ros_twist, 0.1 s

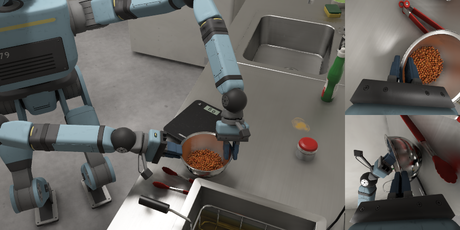R 664 373 87, 32 88 -34, -12 -32 -94, 3. L 725 527 67, 44 -24 -86, -39 -92 6, 16. Camera 1401 62 956, -69 28 -67, 38 92 -1

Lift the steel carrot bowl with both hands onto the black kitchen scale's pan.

right_twist: {linear: {x: 0.000, y: 0.000, z: 0.040}, angular: {x: 0.00, y: 0.00, z: 0.00}}
right_gripper: {position: 0.000}
left_twist: {linear: {x: 0.000, y: 0.001, z: 0.030}, angular: {x: 0.00, y: 0.00, z: 0.00}}
left_gripper: {position: 0.000}
